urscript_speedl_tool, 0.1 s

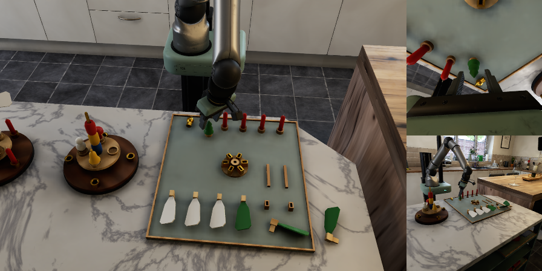R 22 767 804, -18 96 21, -77 0 -64, 44. Base. Camera 1699, 0 72 70, 100 0 0

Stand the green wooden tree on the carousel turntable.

speedl(in_tool([0.027, 0.001, 0.097, 0.00, 0.00, 0.00]), a=5)
rq_move(152)
set_base([0.000, 0.000, 0.00])
